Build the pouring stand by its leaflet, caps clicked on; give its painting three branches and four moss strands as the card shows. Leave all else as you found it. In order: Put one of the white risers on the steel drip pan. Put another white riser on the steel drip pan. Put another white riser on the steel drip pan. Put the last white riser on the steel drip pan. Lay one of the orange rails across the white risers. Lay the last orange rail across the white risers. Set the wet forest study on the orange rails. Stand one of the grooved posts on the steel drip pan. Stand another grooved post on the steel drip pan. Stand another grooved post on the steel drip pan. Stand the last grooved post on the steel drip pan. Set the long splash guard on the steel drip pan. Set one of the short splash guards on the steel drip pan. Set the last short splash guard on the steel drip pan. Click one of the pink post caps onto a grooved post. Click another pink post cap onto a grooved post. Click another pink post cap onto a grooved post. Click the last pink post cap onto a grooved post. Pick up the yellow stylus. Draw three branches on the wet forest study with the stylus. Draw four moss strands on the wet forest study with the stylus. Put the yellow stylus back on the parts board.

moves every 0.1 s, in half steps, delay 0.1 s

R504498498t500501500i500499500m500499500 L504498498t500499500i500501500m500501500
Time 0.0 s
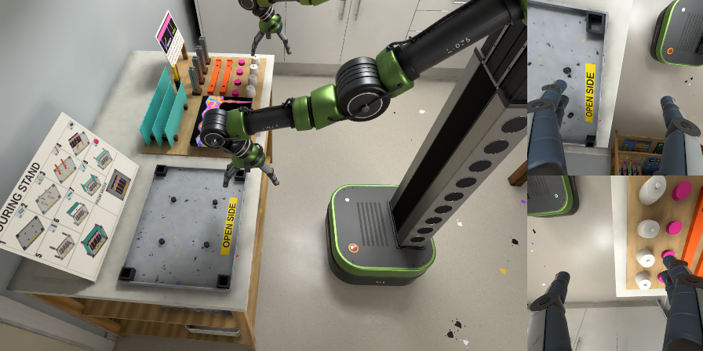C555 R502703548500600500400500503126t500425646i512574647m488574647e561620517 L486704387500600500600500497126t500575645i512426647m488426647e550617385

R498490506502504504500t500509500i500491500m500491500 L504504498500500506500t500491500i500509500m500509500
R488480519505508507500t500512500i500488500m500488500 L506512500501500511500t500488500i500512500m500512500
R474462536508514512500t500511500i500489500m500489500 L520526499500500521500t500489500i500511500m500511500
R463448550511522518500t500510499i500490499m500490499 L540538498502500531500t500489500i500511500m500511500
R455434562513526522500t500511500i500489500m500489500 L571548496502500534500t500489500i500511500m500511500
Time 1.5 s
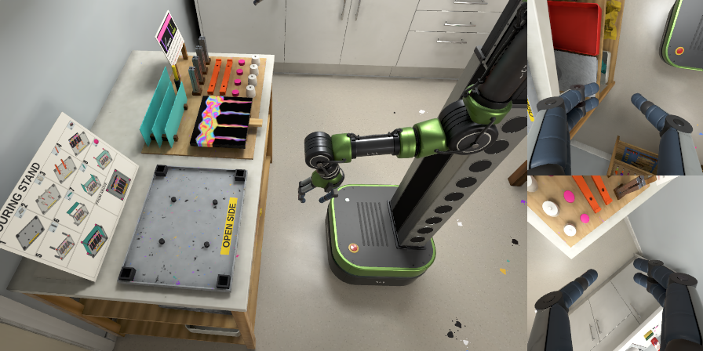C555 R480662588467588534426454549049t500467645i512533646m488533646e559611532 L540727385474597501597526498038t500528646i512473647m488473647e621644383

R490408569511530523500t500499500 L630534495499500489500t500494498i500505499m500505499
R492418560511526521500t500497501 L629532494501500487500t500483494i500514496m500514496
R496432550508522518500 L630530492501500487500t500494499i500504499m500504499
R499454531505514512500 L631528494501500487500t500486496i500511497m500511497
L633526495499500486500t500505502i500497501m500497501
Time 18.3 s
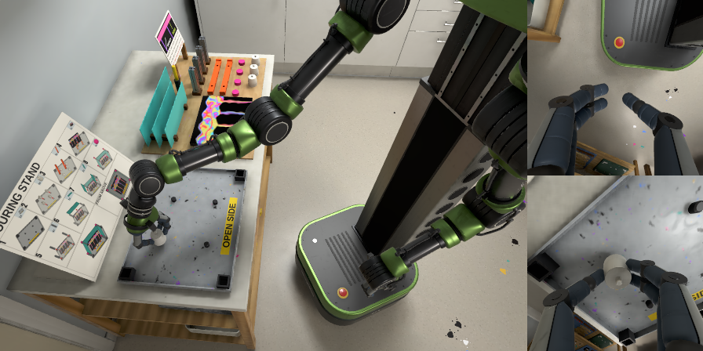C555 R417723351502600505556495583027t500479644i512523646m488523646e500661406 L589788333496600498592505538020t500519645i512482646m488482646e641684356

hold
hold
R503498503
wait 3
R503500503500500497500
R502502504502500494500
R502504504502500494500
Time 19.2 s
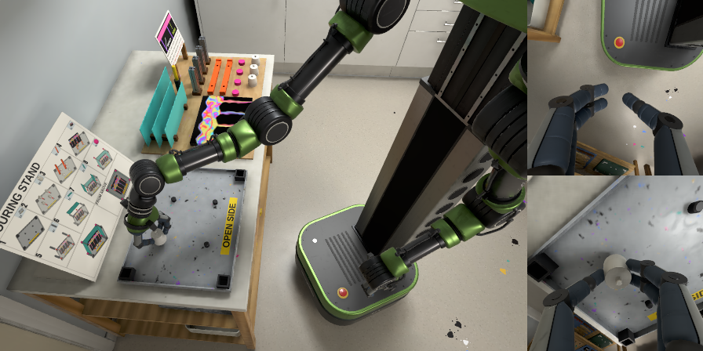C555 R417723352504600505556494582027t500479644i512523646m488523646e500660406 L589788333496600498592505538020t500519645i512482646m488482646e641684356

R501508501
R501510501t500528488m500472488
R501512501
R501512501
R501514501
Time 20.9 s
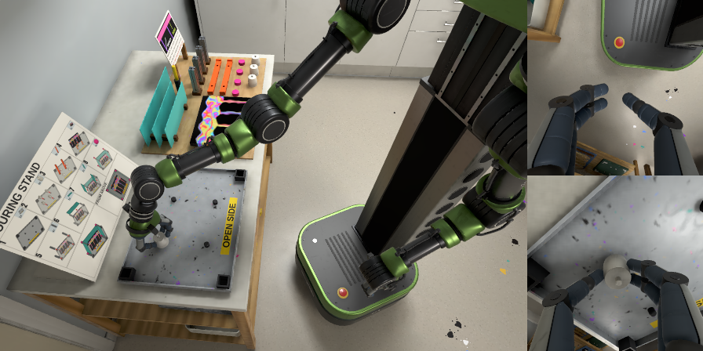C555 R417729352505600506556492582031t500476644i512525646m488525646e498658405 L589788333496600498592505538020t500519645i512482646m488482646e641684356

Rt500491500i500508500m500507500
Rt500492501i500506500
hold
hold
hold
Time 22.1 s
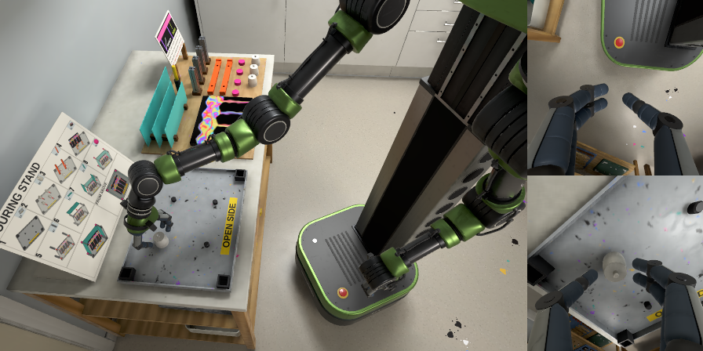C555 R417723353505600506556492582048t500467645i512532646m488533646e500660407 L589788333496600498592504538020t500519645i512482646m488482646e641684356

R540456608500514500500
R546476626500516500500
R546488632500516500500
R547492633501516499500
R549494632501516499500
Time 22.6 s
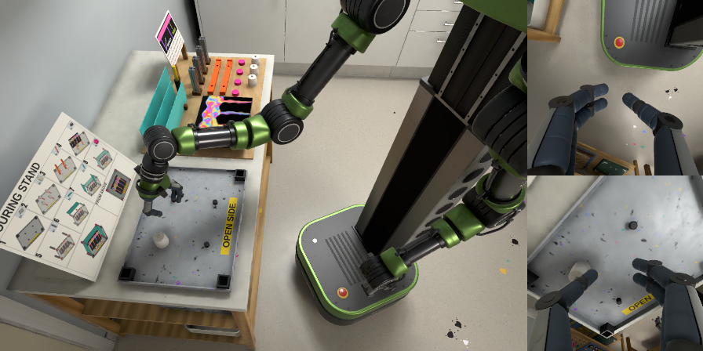C555 R425713375504600504564494577048t500467645i512532646m488533646e511675420 L589788333496600498592505538020t500519645i512482646m488482646e641684356

R549494632501516499500
R547496630500516500500
R546496632500516500500
R547496633501516499500
R549494632501516499500
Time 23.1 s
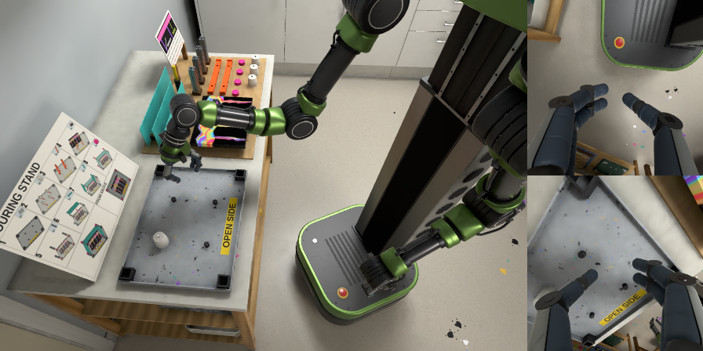C555 R435712403505600503573494568048t500467645i512532646m488533646e524685433 L589788333496600498592505538020t500519645i512482646m488482646e641684356

R547494630501516499500
R547494630500516500500
R547494630500516500500
R549494629500516500500
R549494629503516500500
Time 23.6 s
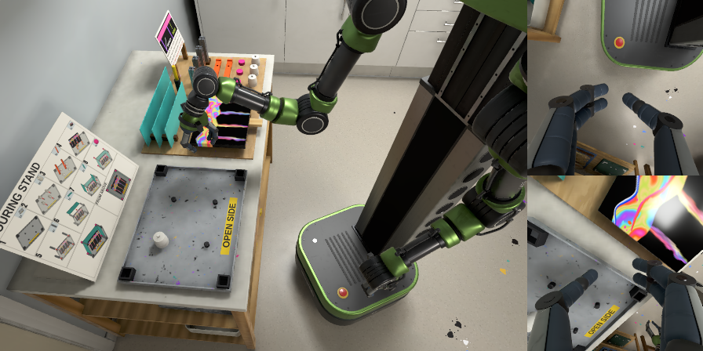C555 R446711435505600502581495558048t500467645i512532646m488533646e537690443 L589788333496600498592505538020t500519645i512482646m488482646e641684356

R547494630503516500500
R547494630503516500500
R547492630500516500500
R549494629500516500500
R549494629500516500500
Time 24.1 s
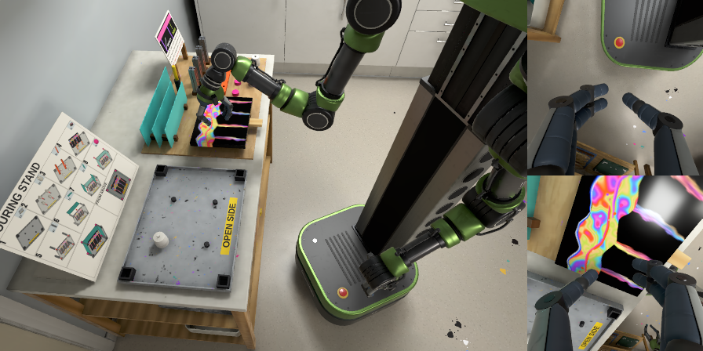C555 R456709464505600502588495547048t500467645i512532646m488533646e543691448 L589788333496600498592505538020t500519645i512482646m488482646e641684356

R549494629503516500500
R547492630503516500500
R546492629503516500500
R546494629501516501500
R549494629500516500500
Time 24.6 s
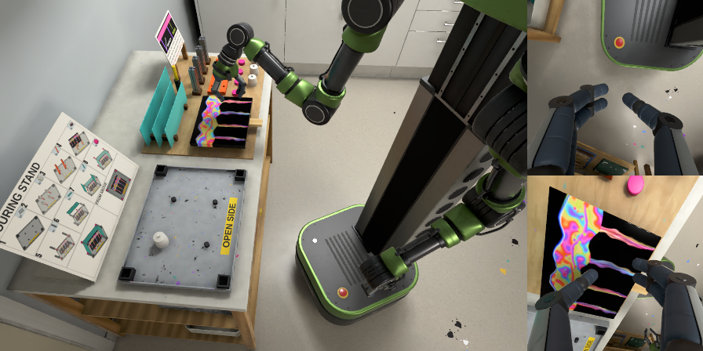C555 R465708490505600501593495537048t500467645i512532646m488533646e543690454 L589788333496600498592505538020t500519645i512482646m488482646e641684356

R549492629500516500500
R549492629503516500500
R547496628503516500500
R546504626503514500500
R542522612501514501500
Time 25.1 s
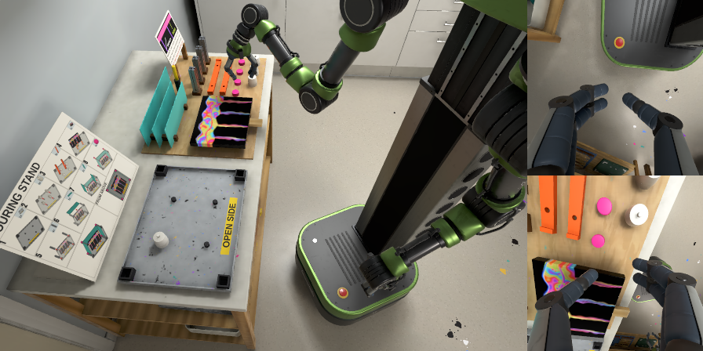C555 R475707518504600501597496526048t500467645i512532646m488533646e542688464 L589788333496600498592505538020t500519645i512482646m488482646e641684356

R534538592501512501500
R522544557
R511540526
R505528507
R501516499
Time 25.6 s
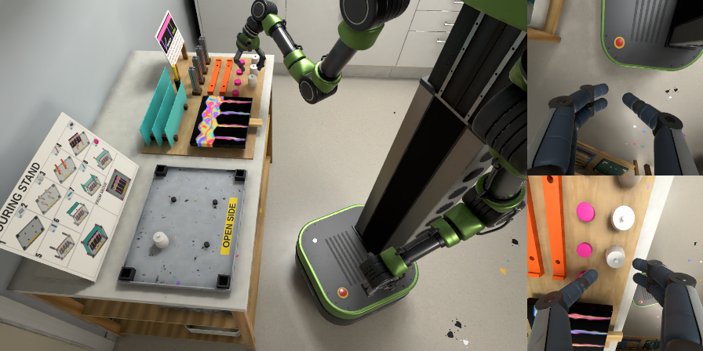C555 R481715537504600500598496519048t500467645i512532646m488533646e542686472 L589788333496600498592505538020t500519645i512482646m488482646e641684356

hold
hold
hold
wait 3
R501498496
hold
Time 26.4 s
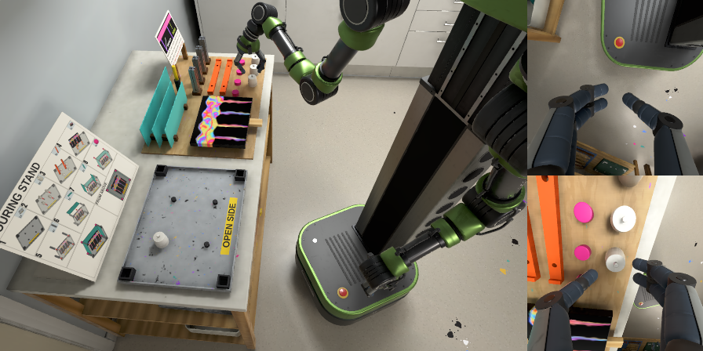C555 R481717537504600501598496519048t500467645i512532646m488533646e542686471 L589788333496600498592505538020t500519645i512482646m488482646e641684356

R501498496
hold
hold
R501512499
R503528497
R504542498
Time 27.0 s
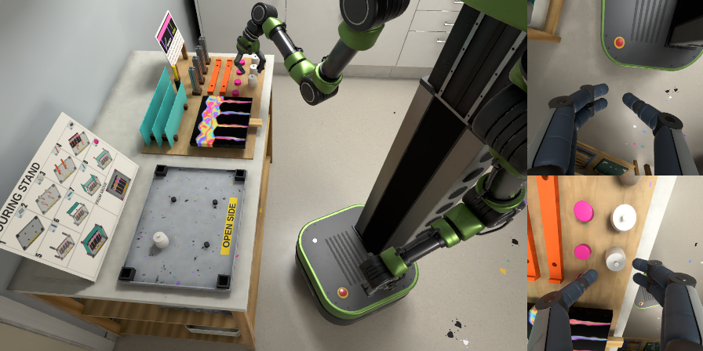C555 R481718536504600501598496519048t500467645i512532646m488533646e543687470 L589788333496600498592505538020t500519645i512482646m488482646e641684356

R504546498t500504500i500496500m500496500
R503542500t500505500
R501534499i500496500m500496500
R501520499t500505500i500496500m500496500
Rt500505500i500496500m500496500
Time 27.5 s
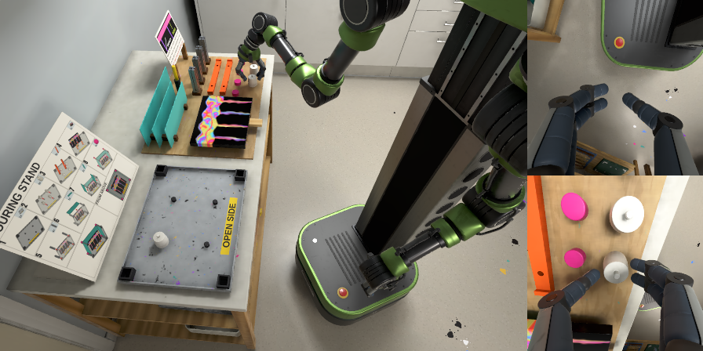C555 R481727536504600501598496519040t500471645i512528646m488529646e544687469 L589788333496600498592505538020t500519645i512482646m488482646e641684356

Rt500505500i500496500m500496500
Rt500505500i500496500m500496500
Rt500502500i500496500m500496500
R501494499t500499500i500501500m500496500
R501478496m500496500
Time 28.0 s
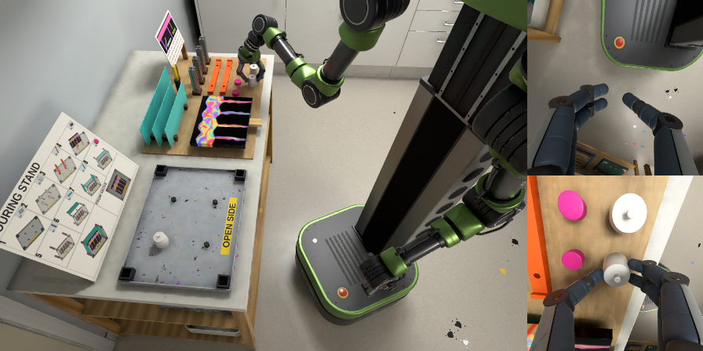C555 R481728536504600501598496519031t500476646i512525647m488524646e544687468 L589788333496600498592505538020t500519645i512482646m488482646e641684356

R499456489m500499500
R496430472500496500500t500513496i500490498m500493498
R493418448500494500500t500524491i500481495m500485495
R488420420500490500500t500502500i500498500m500498500
R485434396499488499500t500499503i500498502m500499502
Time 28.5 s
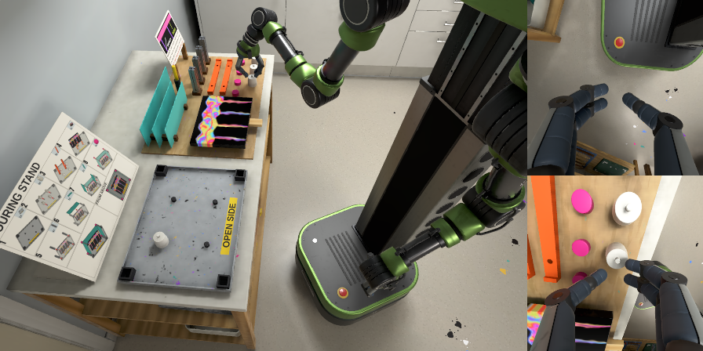C555 R480716530504600502598496521007t500489641i512515644m488514644e544688466 L589788333496600498592505538020t500519645i512482646m488482646e641684356

R483450381499486499500t500495505i500501503m500502503
R481468371499484499500t500500502i500498501m500498501
R481480368500484500500t500504500i500495500m500496500
R479490367500484500500t500505500i500495500m500496500
R479496367499484499500i500495500m500496500
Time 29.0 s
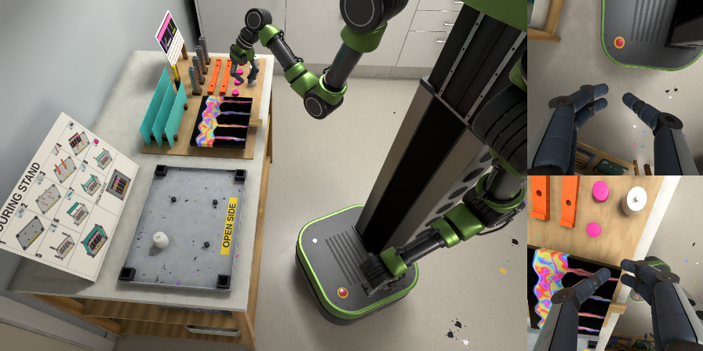C555 R476707504504600503595496532011t500486645i512515647m488513646e547691455 L589788333496600498592505538020t500519645i512482646m488482646e641684356

R479500367499484499500t500504500i500495500m500496500
R481502368497484500500t500504500i500495500m500496500
R482502366499484501500t500505500i500495500m500496500
R481502365499484501500i500495500m500496500
R479502367499484501500i500497500
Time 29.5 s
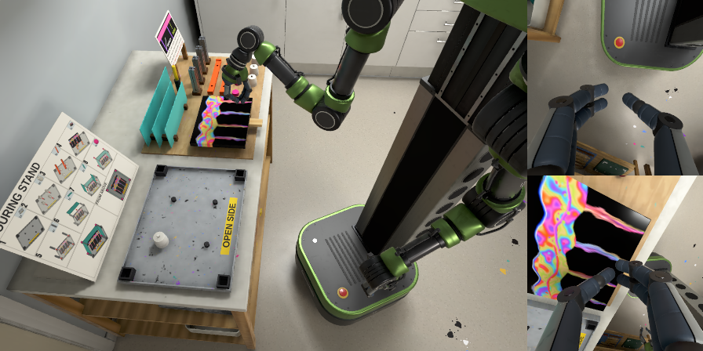C555 R472708478504600503591495542000t500492645i512508647m488508646e552692447 L589788333496600498592505538020t500519645i512482646m488482646e641684356

R479502367497484500500t500513493i500489495m500489495
R481502368497484500500t500525485i500480489m500480490
R481502368500484500500t500530479i500475485m500476486
R481502368499484501500t500522485i500481489m500482490
R479502367499484501500t500513491i500487493m500488493
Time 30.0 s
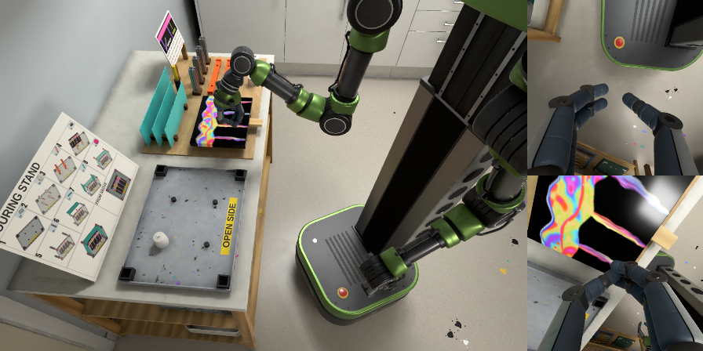C555 R468708448504600503585495552000t500501642i512502645m488502644e555693443 L589788333496600498592505538020t500519645i512482646m488482646e641684356

R479502367497484500500t500506496i500494497m500494497
R478502368499484499500t500500499i500499500m500499500
R478502368497484500500t500495502i500504502m500504502
R479502367499484501500t500494502i500504502m500504502
R481502368499484501500m500504501
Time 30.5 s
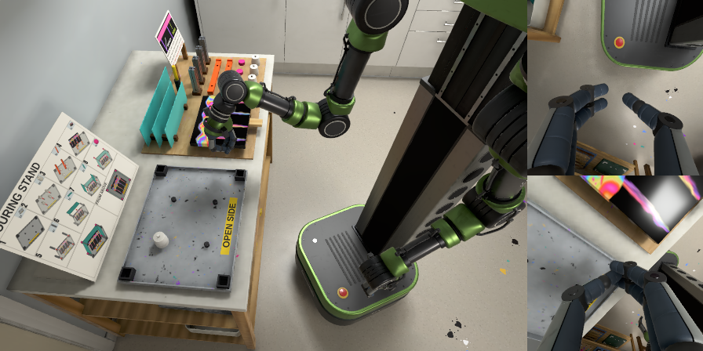C555 R463709419504600504578494562000t500500641i512502645m488502645e550692440 L589788333496600498592505538020t500519645i512482646m488482646e641684356

R481502368499484501500i500503501m500504501
R481502368499484501500
R481502368499484501500i500504501
R481502368497484500500t500495501
R481504368497484500500
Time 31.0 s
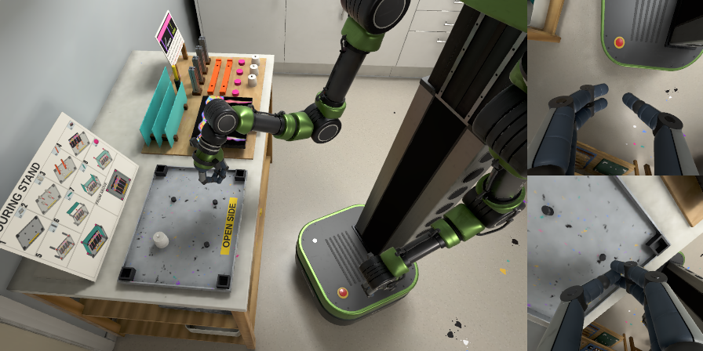C555 R458710390503600505570495572000t500499642i512503645m488503645e540690432 L589788333496600498592505538020t500519645i512482646m488482646e641684356

R480508369499484499500m500504502
R481512371500484500500t500495502i500504502
R483518375499484501500t500495502
R485526390499486501500
R488532411499490501500
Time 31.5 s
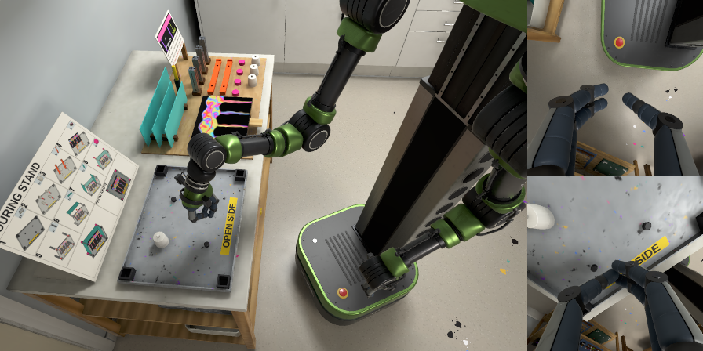C555 R454712361503600505560494580000t500495642i512505646m488507647e529684419 L589788333496600498592504538020t500519645i512482646m488482646e641684356

R491536444499494501500t500511494i500491495m500491495
R494536473t500522486i500481489m500481489
R498530493t500527482i500477486m500476486
R501524501t500518489i500484491m500483491
R503516503t500510495i500490495m500490495
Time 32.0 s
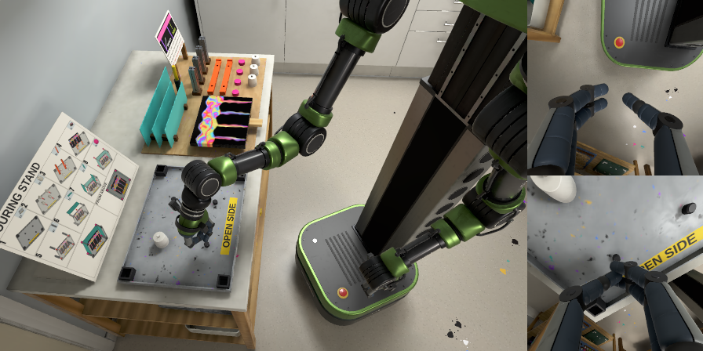C555 R452720348502600505556494582000t500502638i512501643m488501643e526681413 L589788333496600498592505538020t500519645i512482646m488482646e641684356

Rt500503498i500496498m500496498
R501502501t500498502i500501501m500501501
Rt500492504i500505503m500505503
Rt500492504i500505503m500505503
hold
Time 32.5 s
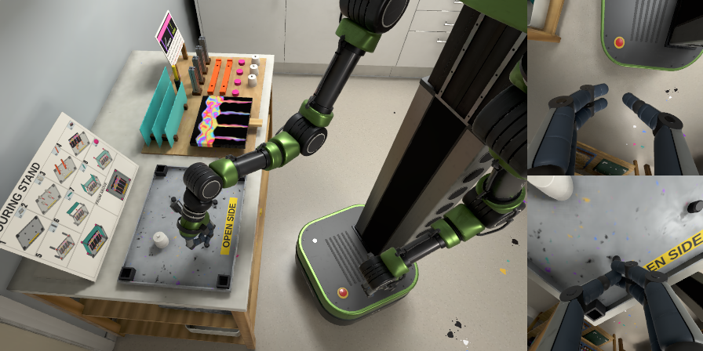C555 R452722348502600505556495582000t500500640i512504646m488504646e527682413 L589788333496600498592504538020t500519645i512482646m488482646e641684356

hold
Rt500497501
Rt500511494i500491495m500491495
R502500504t500523486i500481489m500481489
Rt500527481i500476485m500477485
